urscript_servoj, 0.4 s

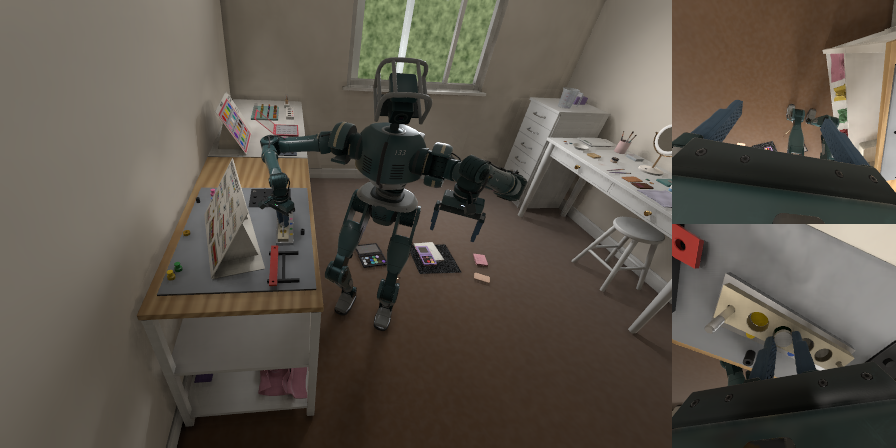R joints 63 71 -71 114 -95 91 56, 374 -329 57, -11 3 -99, -26 -97 0, 24. L joints 109 52 -81 83 100 -115 34, 478 327 318, 0 0 -100, 0 -100 0, 110. Torso joints 331. Base. Camera 1379 285 906, -76 -28 -59, -40 92 7
servoj([1.1064, 1.2459, -1.2359, 1.9854, -1.6562, 1.5930, 0.9825]) # right
rq_move(200) # right
servoj([1.9041, 0.9119, -1.4142, 1.4506, 1.7381, -2.0086, 0.5926]) # left
rq_move(0) # left
set_torso([0.331])
set_base([0.000, 0.000, 0.0000])

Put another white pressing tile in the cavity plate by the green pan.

servoj([1.0972, 1.2487, -1.2402, 1.9931, -1.6744, 1.5776, 0.9878]) # right
rq_move(209) # right
set_base([0.000, 0.000, -0.0001])
